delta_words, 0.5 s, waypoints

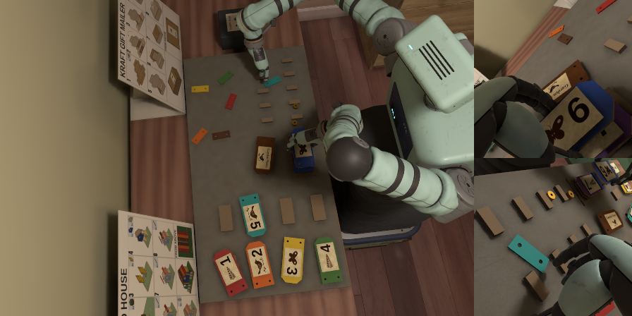R 26 1199 775, -5 99 16, 28 17 -95, 48, tips 13 -2 104, 13 80 104, 5 37 62. L 148 1168 479, -2 100 0, 99 2 10, 56, tips 13 -6 104, 18 -74 105, 3 -74 105. Base. Camera 1248, -4 93 35, 100 5 0

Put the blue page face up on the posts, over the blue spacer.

R right 0 tipaway 0 close 17t500512486i500488487m500500500 L down 6 tipaway 0 close 15t500492500i500506500m500503500 B500500500
